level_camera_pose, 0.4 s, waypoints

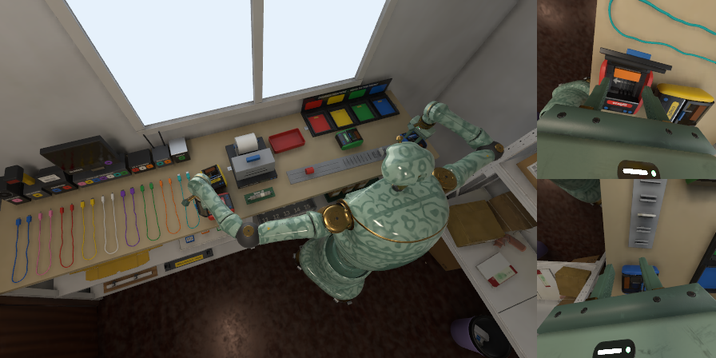R 765 1047 771, 0 100 -1, -57 1 82, 44. L -246 1132 439, 0 100 0, -37 0 93, 57. Base. Camera 2043, 3 89 45, 100 -3 0
R691762443500600499443501582044 L439783360500600500463500593057 B500500500

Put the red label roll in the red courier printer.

L456778367500600500445500584057
